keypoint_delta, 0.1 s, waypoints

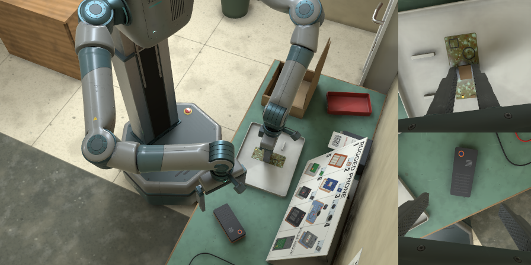R 19 1274 607, 0 100 0, -88 0 -47, 128. L 203 1411 844, 0 100 0, -40 0 -92, 28. Camera 1428, -3 83 56, 100 4 0

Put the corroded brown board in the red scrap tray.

R500501500505500502496500499 L498503500503501500503500500
